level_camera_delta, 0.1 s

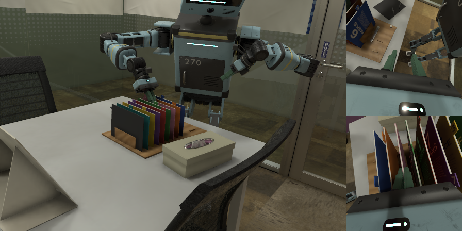R -57 433 1333, 48 75 -46, -69 0 -72, 3. L 281 314 1469, -59 71 38, 54 1 84, 39. Base. Camera 576, 2 34 94, 100 -7 0

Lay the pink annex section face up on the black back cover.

R500483500500500500497 L500500500 B500500500
